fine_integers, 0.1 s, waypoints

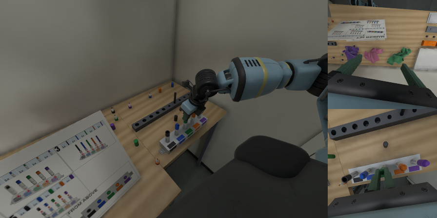R 467 -333 115, 26 4 -97, 17 -98 1, 12. L 464 374 491, 0 0 -100, 0 100 0, 110. Base. Head -31 42. Camera 183 -43 524, 63 -38 -67, -51 -86 0
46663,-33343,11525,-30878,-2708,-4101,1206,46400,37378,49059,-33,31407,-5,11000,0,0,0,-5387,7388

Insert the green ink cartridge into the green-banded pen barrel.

46666,-33365,11489,-30792,-2541,-4203,2806,46431,37367,49095,-19,31411,-2,11000,42,42,2,-5353,7375
